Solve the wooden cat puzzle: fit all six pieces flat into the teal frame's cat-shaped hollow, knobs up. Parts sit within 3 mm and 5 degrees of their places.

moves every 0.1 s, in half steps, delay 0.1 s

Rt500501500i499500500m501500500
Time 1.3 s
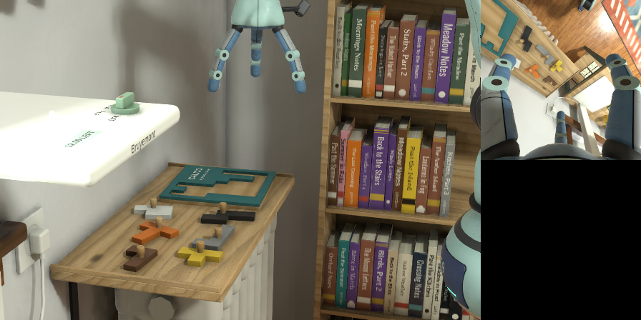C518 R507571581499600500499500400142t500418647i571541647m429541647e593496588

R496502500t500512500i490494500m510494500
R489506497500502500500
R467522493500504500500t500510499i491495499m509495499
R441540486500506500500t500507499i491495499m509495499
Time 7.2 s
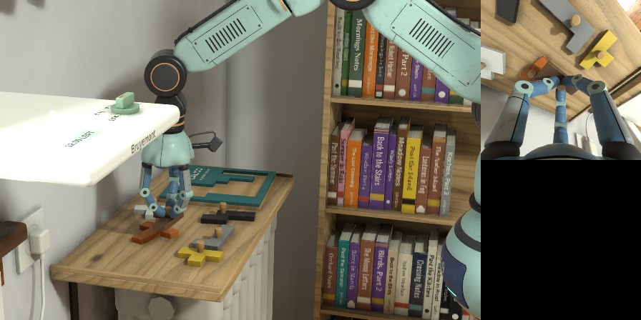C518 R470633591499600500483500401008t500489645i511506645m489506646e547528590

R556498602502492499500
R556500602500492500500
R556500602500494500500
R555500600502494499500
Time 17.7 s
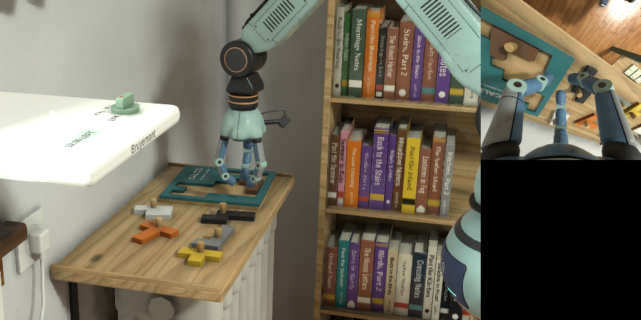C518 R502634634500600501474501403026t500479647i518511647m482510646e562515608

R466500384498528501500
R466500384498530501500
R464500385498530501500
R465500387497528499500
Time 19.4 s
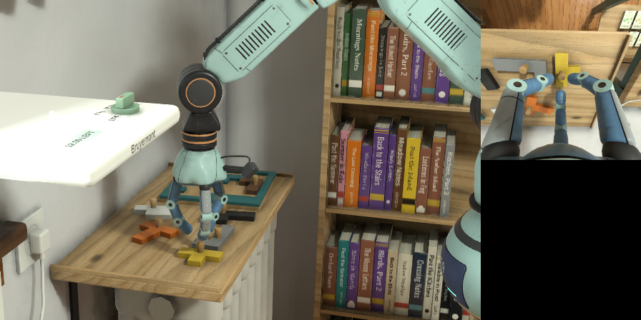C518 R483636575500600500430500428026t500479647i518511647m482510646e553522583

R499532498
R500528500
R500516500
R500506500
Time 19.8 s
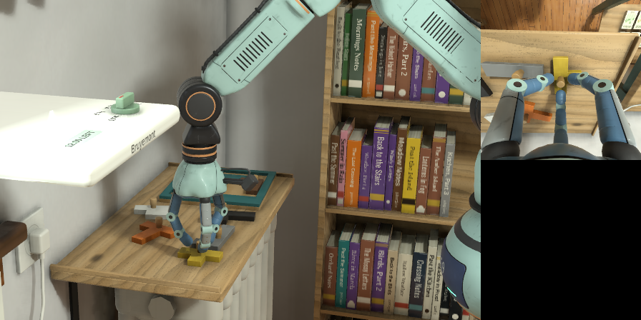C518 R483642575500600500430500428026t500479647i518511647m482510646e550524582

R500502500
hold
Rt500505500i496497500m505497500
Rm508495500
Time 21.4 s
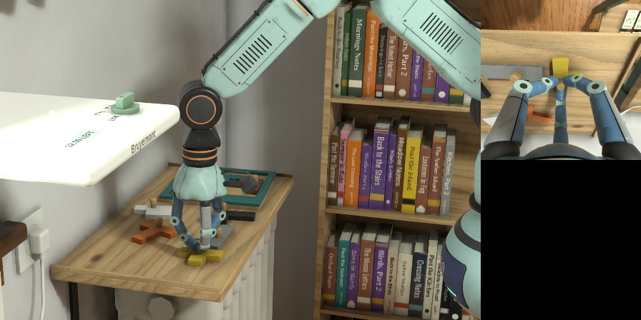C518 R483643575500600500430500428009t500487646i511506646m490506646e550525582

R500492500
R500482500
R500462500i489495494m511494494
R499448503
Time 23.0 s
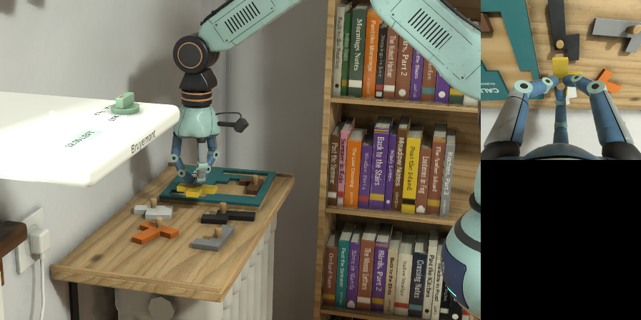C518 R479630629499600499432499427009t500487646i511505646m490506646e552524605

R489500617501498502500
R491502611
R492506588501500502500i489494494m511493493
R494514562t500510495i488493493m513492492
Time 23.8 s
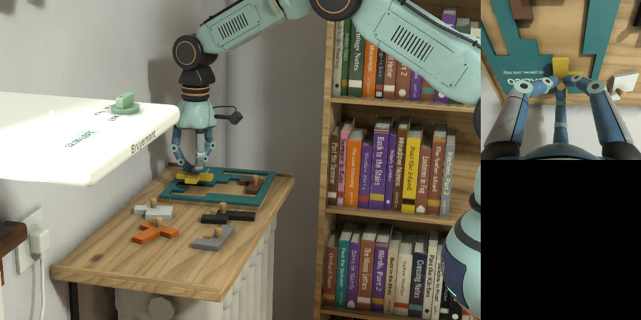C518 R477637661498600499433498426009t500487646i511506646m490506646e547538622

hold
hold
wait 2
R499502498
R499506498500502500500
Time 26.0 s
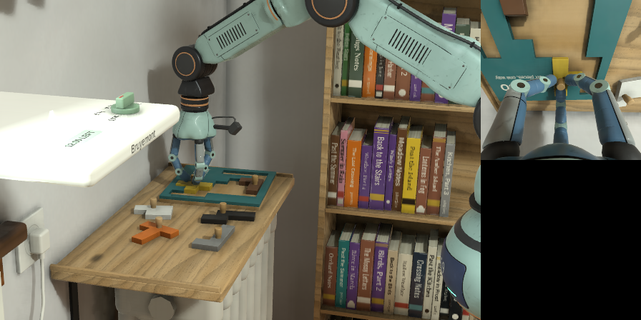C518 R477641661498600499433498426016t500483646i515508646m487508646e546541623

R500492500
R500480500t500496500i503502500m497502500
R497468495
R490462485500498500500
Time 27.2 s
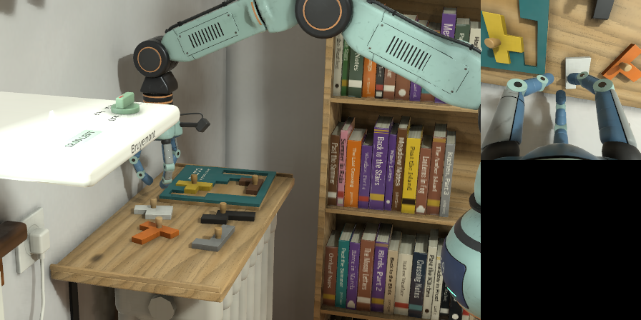C518 R459634633500600500447500415026t500478647i518510646m482510646e539545609

R495510491
R499502498498500501500
hold
hold
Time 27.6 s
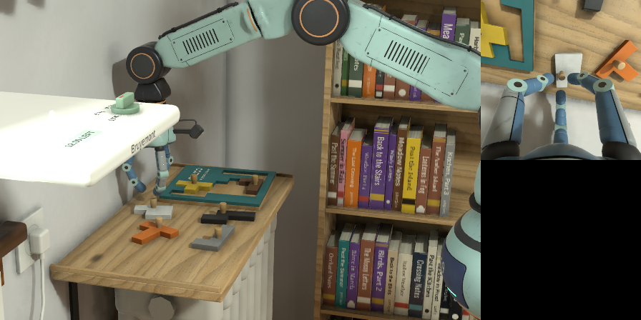C518 R457636629500600500448500414026t500478647i518510646m482510646e537547608

R500506500
R501514497
R501524497
R502532499
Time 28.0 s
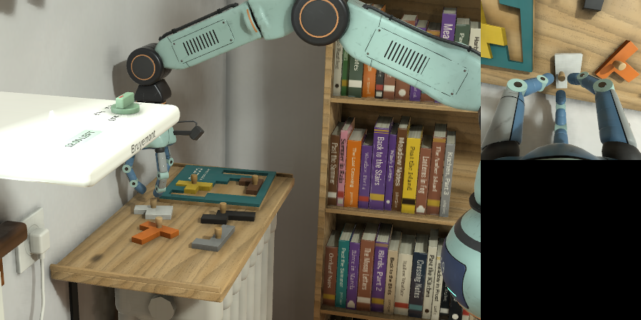C518 R458637629500600500448500414026t500478647i518510646m482510646e537547608

R502528499
R500518500
hold
hold
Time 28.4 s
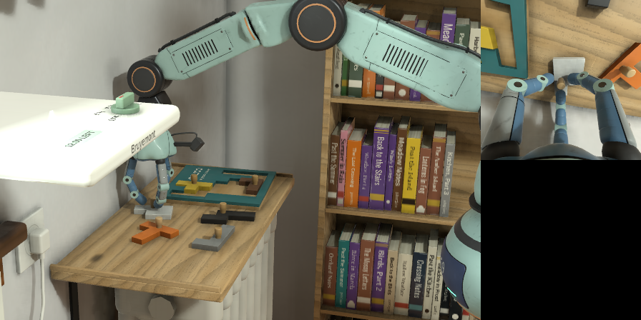C518 R458643629500600500448500414026t500478647i518510646m482510646e536549608

Rt500506500i495498501m504498501
Ri492496501m508496501
Rt500506499i496498500m504498500
Rt500506499i495497499m506497499
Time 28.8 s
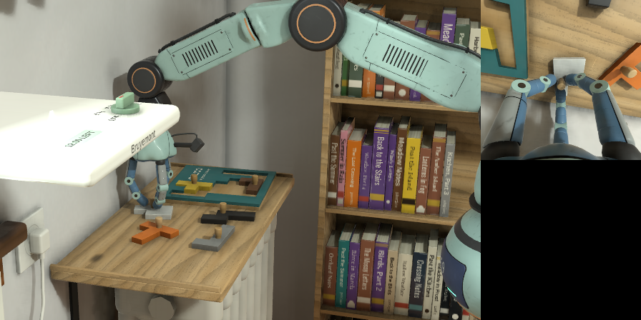C518 R458643629500600500448500414016t500484647i514508647m486508647e536549608

Rt500505498i495497497m505497497
Rt500503500i497498500m503498500
Rt500503498i494496497m506497497
Rt500508496i488493493m512493493
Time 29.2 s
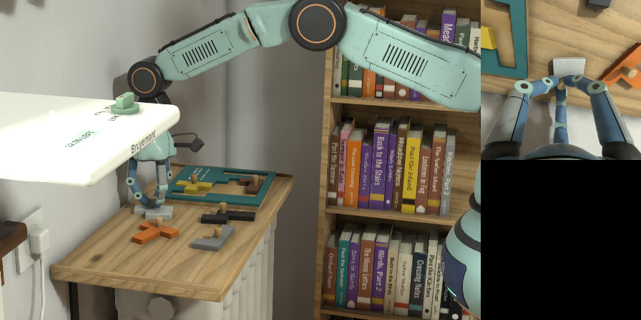C518 R458643629500600500448500414011t500487647i512507647m488507647e536549608

Rt500511494i484491490m515491490
Rt500510495i486493492m513492492
hold
Rt500510495i486493492m513493492
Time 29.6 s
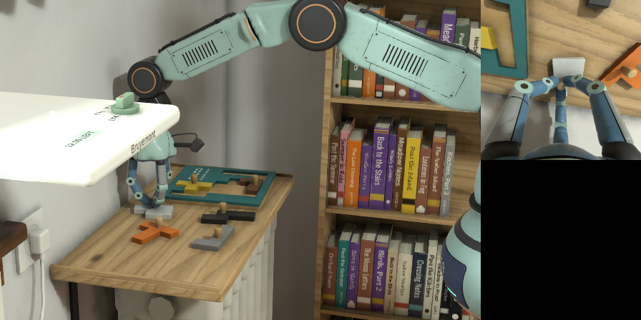C518 R458643629500600500448500414008t500488646i511506646m489506646e536549608

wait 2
R500492500
R500482500
R500462500
R501446502
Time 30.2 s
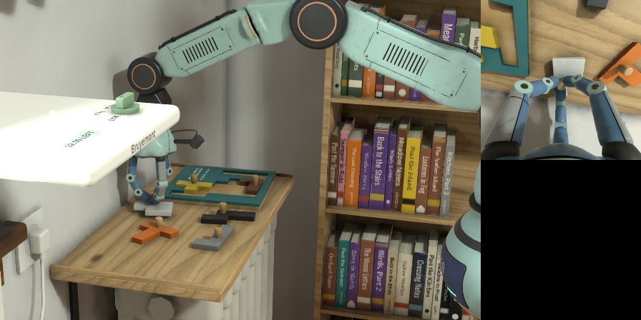C518 R458640629500600500448500414008t500488646i511506646m489506646e537548608

R508450507500508500500
R516464514500522500500
R530482527499540498500
R546494539499558498500
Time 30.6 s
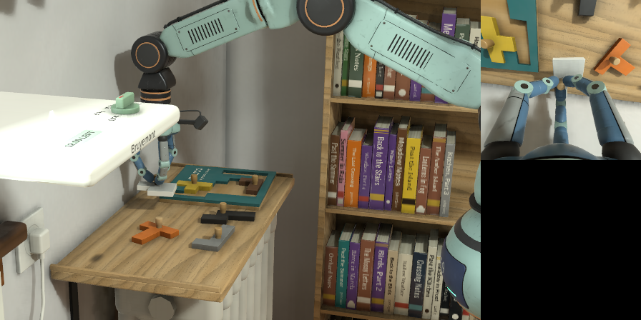C518 R460631631499600500439500421008t500488646i511506646m489506646e540542608

R555500548500570500500
R559500552498578501500
R562498553497580499500
R562498553499578498500
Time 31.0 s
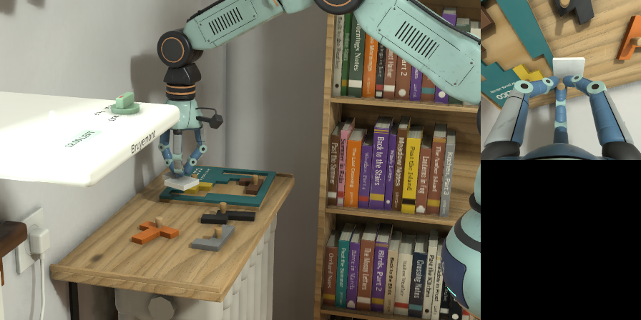C518 R473631642499600499407498465008t500488646i511506646m490506646e546534612

R562500553499580498500
R561500551497580499500
R559500552497578499500
R558500551499574498500
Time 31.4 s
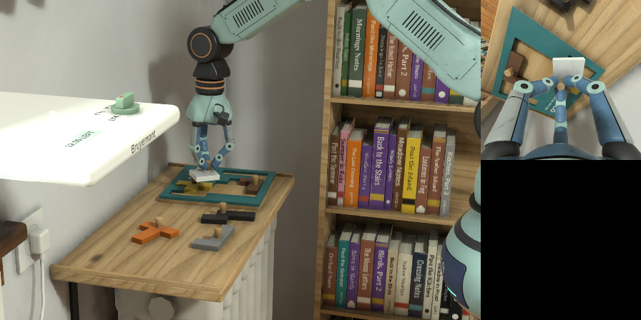C518 R486630653498600498403498525008t500488646i511506646m490506646e553527617

R550502544499564498500
R538508534499550498500i486492492
R525522521499532498500
R511532508500514500500
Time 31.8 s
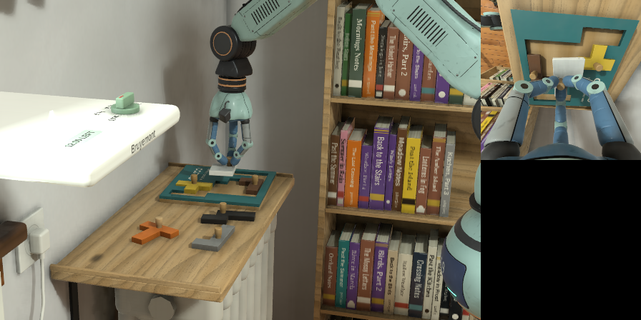C518 R497632662498600498423499564008t500488646i511506646m490506646e558523621

R504528503
R500518500
R500508500500500500500
hold
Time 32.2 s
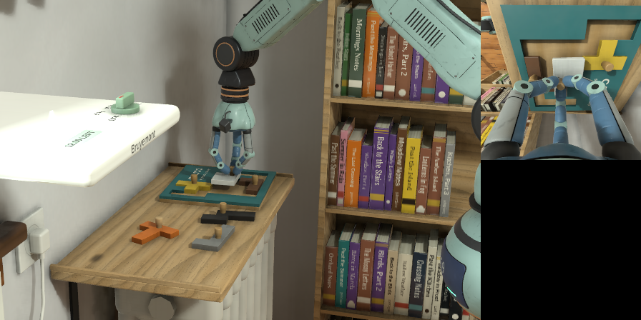C518 R497637663498600498426500567008t500488646i511506646m490506646e557525622

R500500500
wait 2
R498502501
R498504501
R497506499
R499508498
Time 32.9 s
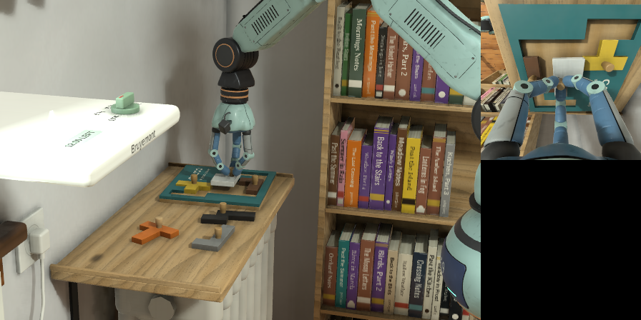C518 R497638663498600498426500567008t500488646i511506646m490506646e557526622

R500510500
R501510502
R501510502500502500500
R499510503
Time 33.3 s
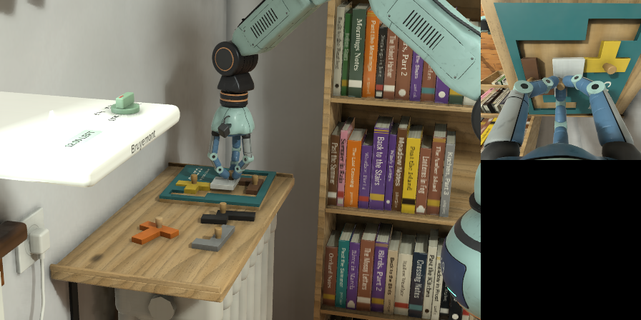C518 R497640663498600498426500567008t500488646i511506646m490506646e556527623

R499508503
hold
R500502500
hold
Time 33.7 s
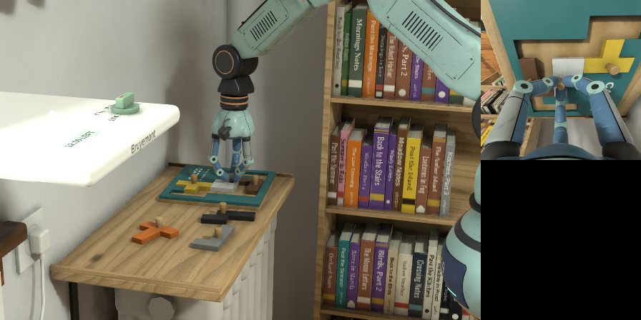C518 R497641663498600498426499568009t500487646i511506646m489506646e556528623

hold
Rt500505497i493496496m506496497
Rt500499500i499500500m501500500
Rt500498500i502501500m498501500
Rt500496500i503502500m497502500
hold
Ri502501500
Ri502501500m498501500
Ri502501500m498501500
R500494500t500499501
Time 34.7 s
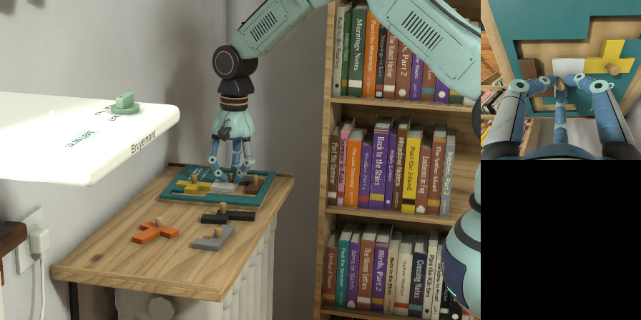C518 R497642663498600498426500568017t500483646i515508646m486508646e556528623

R500484500m499501501
R500474496500502500500t500496501i503502501m497502501
R498464488500504500500i503502500
R496468463500508500500t500497500
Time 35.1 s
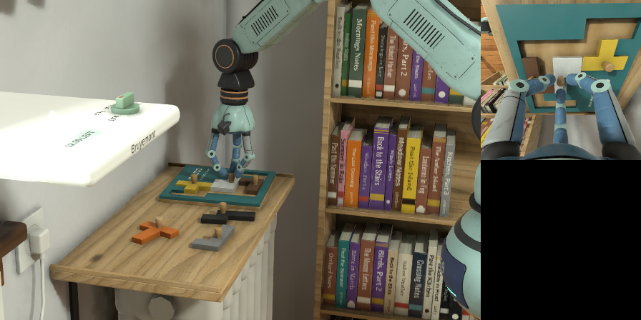C518 R497637662497600498427499568022t500480647i517509647m483509647e557526623

R492484430501512497500
R491496401501518497500m499501500
R488500384501522497500
R490500383501522497500
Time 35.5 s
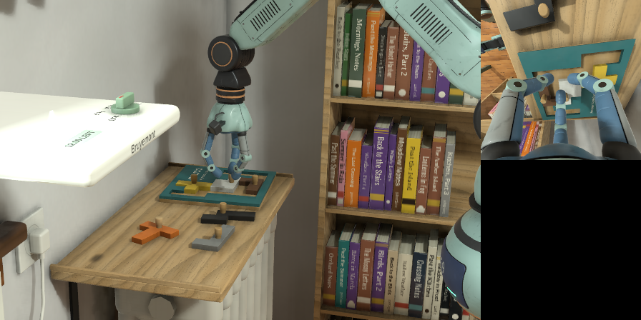C518 R495634645498600499435499576026t500479647i519510646m482510647e558521614

R491500394501520497500
R492504421501516497500
R495512453499508498500
R499512480498504501500
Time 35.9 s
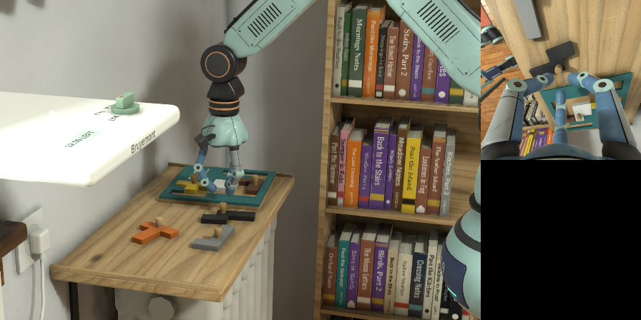C518 R493635625500600501446499584027t500478647i519510646m481511647e558518604

R500506496
hold
R500500500
hold
R499504498
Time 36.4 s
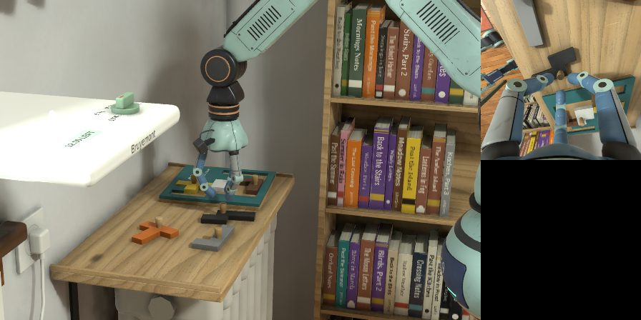C518 R493636623500600500447500585027t500478647i519510646m481511647e557518603

R499508498
R499518498
R499530498
R500532500
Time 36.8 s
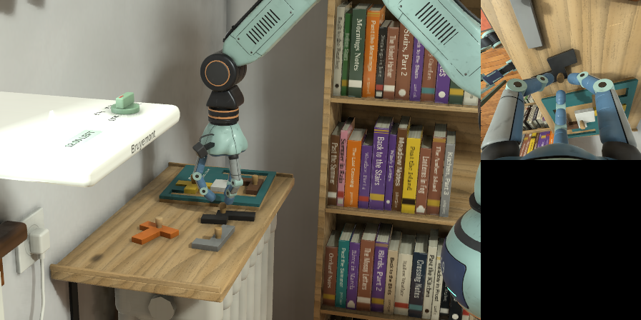C518 R493639623500600500447500585027t500478647i519510646m481511647e556519603

R500522500
R500512500
hold
hold
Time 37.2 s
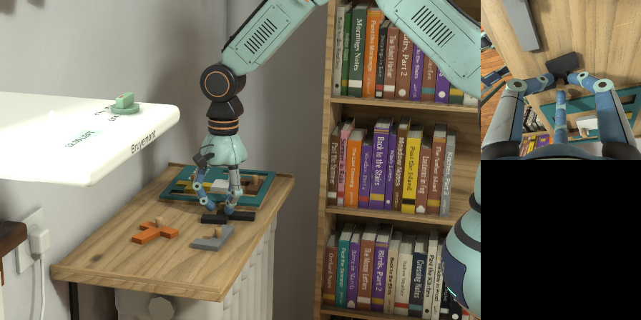C518 R493643623500600500447500585027t500478647i519510646m481511647e554522604

R500500500t500505500i495498500m505497500
Ri491495500
Rt500505500i496498500m505497500
Rt500505500i496497500m505497500
Rt500505500i497498500m505497500
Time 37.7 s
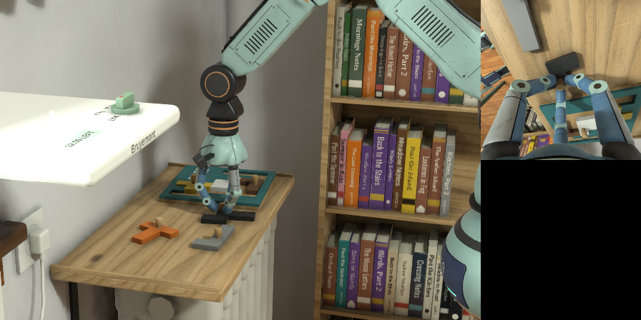C518 R493643623499600500447500585016t500483647i513507647m486508647e554522604

Rt500504498i494497498m506497497
Rt500508495i488493493m512493492
Rt500510494i487492492m513492491
Rt500507497i491495495m509495495
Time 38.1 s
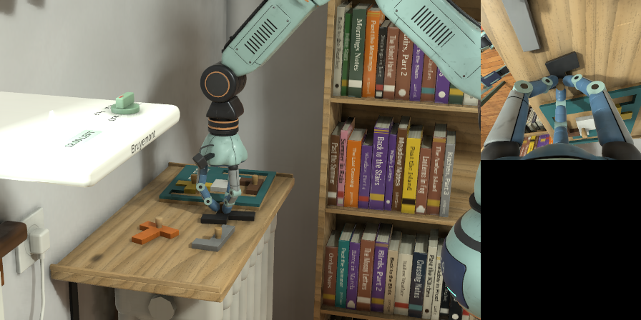C518 R493643623499600500447500585009t500487646i511506646m489506646e554522604

Rt500508496i489495494m510494494
Ri489494494
hold
hold
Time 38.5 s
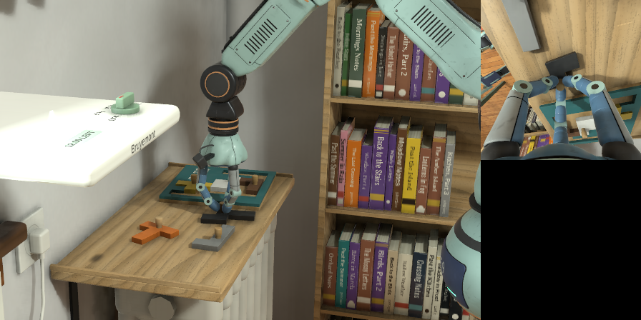C518 R493643623499600500447500585009t500487646i510506646m489506646e554522604

R500492500
R500482500
R500462500
R498446501499498498500
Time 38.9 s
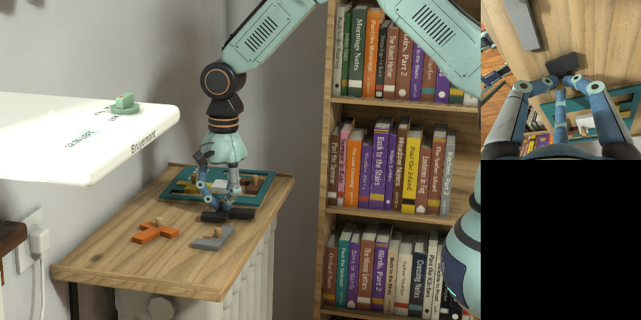C518 R493641623499600500447500585009t500487646i510506646m489506646e555521604

R497450504499488498500
R497464506500474500500
R493480513500454500500
R491494518502438499500
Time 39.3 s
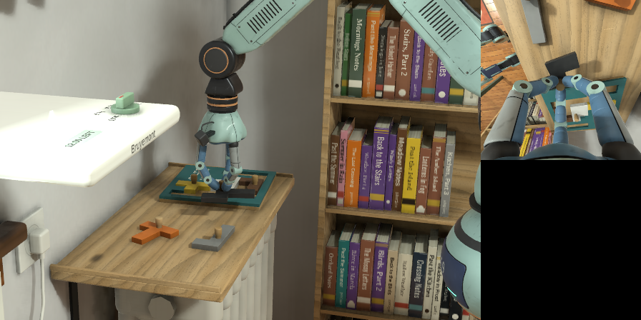C518 R492631624500600500439500579009t500487646i510506646m489506646e559517603

R490500519502426499500t500509496i488493493m511493494
R490500519500422500500t500510495i486492492m513492493
R489500522500420500500t500512494i485491490m514491491
R489500522500420500500i484491490m515491491
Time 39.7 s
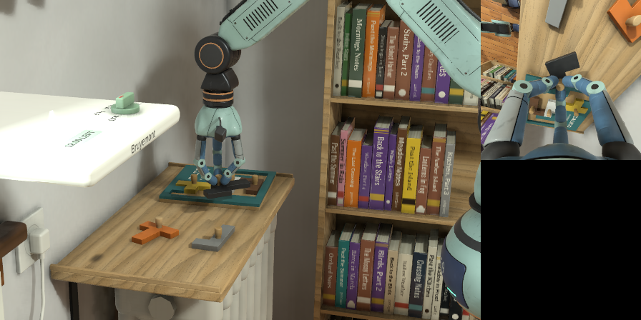C518 R490630628500600501407500537008t500487646i510505646m489506646e558518604

R488500520500422500500i485491490
R488500520502422499500
R489500522502420499500
R491502521500420500500
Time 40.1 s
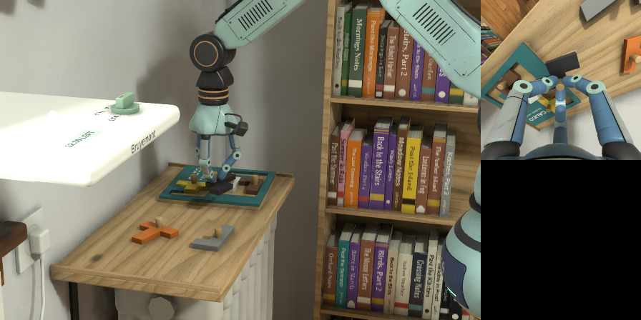C518 R488630632500600501403501478008t500487646i510505646m489506646e556520607

R488500520500420500500
R488500520502420499500
R489500522502422499500
R489500522500422500500
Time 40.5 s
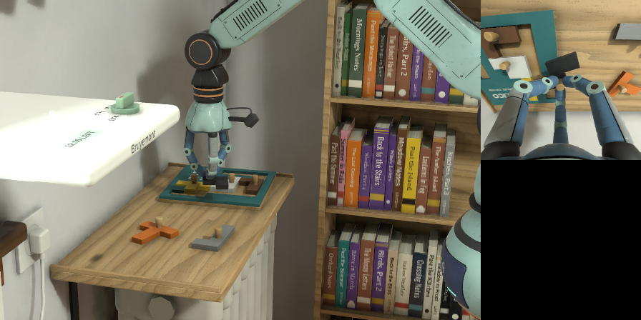C518 R485630637500600502434502425008t500487646i510505646m489506646e554523609

R488500520500420500500
R490500519501420497500
R491500521501422497500
R489500522502422499500
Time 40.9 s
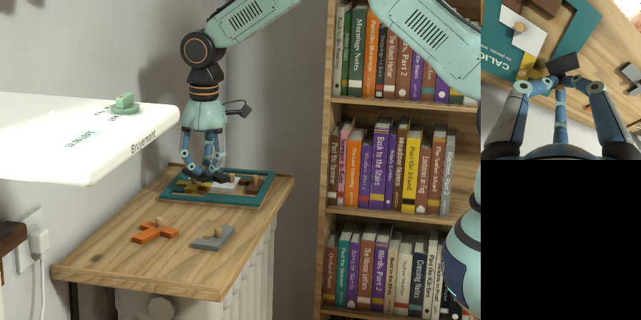C518 R483630642501600502488502401008t500487646i510505646m489506646e552525611

R490502519500432500500
R491508514500444500500
R495522507500464500500
R497532504500480500500
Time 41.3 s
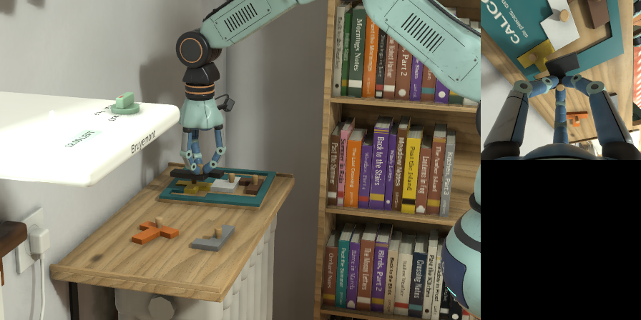C518 R481631646500600503539502408008t500487646i510505646m489506646e551528613

R499530503t500510495i488492493m512493493
R500520500t500508497i491494495m509494495
R502508499
Rt500508496
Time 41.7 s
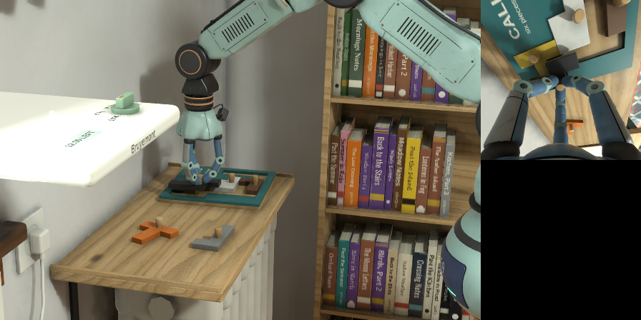C518 R480637646500600503547502412009t500487646i510505646m489506646e549531614

Rm509495495
hold
Rt500507497i491494495m508495496
R500502500500498500500
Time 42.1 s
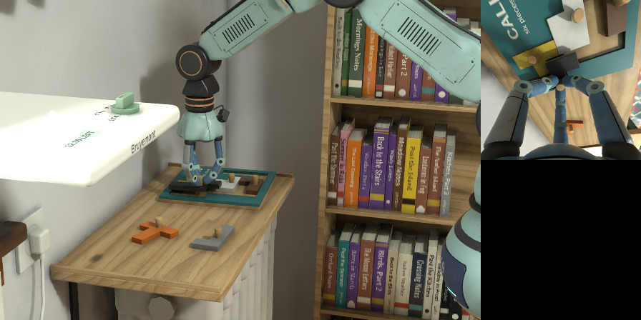C518 R481637646500600503547502412009t500487646i510505646m489506646e549531614

R500504500m508495495
R500506500t500508496
R500508500
R500510500
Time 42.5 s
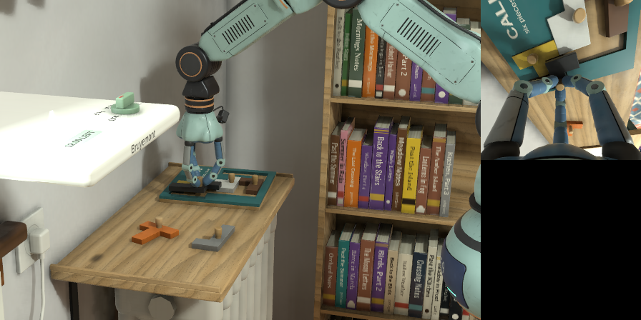C518 R481638646500600503548502412009t500486646i510505646m489506646e549531614

R500510500
R500510500
R500508500
R500506500
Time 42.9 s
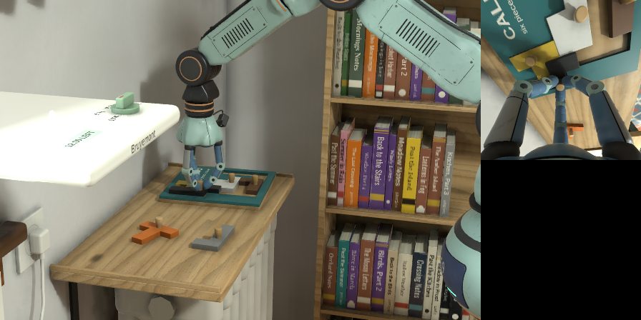C518 R480640646500600503548502412009t500487646i510505646m489506646e548532614

R500504500
R500502500
hold
hold
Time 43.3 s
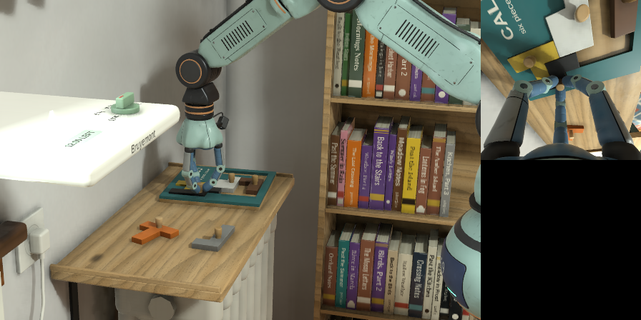C518 R480641646500600503548502412009t500487646i510505646m489506646e547533615

Rt500504498i495497497m504497498
Rt500499500i499500500m501500500
Rt500498500i502501500m498501500
Rt500496500i504502500m497502500
hold
Rt500499500i503502500m498501500
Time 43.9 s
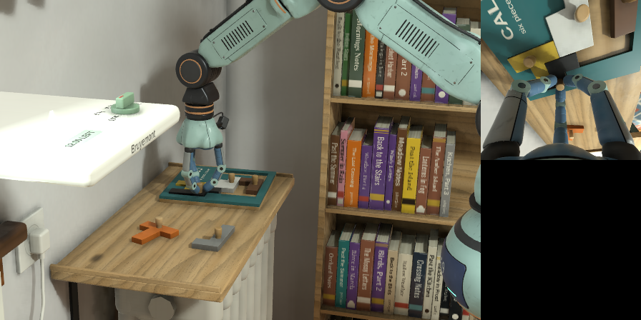C518 R480641646500600503548502412015t500483646i513507646m486507646e547533615

Rt500499500m498501500
Ri502501500m499501500
R500496500i501501500m499501500
R500488500
R499476498t500497500i503502500m497502500
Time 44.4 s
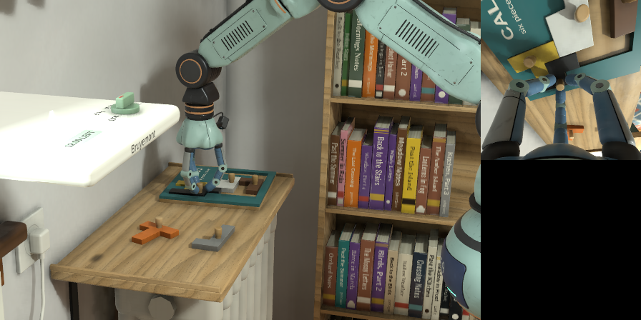C518 R480641646500600503548502412019t500482646i515508646m484508646e548533614

R496464493
R489466474
R480480449
R470494426499502498500
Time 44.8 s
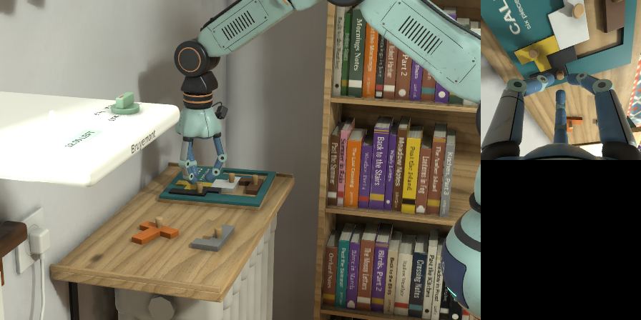C518 R479635644500600503548502412025t500479646i518510646m482510646e549530613

R461500405497504499500
R457502394497506499500
R455500390498504501500
R460500399498504501500
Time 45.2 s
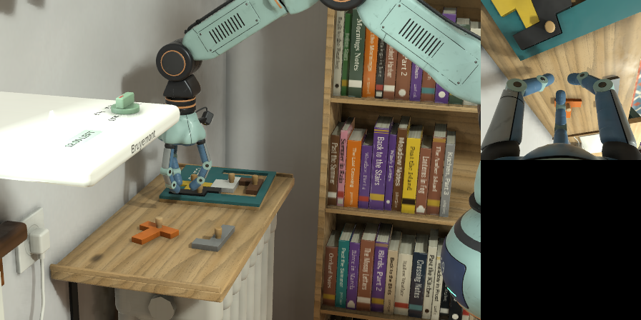C518 R471634624501600502545501411026t500479646i518510646m482510646e545532604

R467502411
R474506439496502502500
R486512465
R494512485
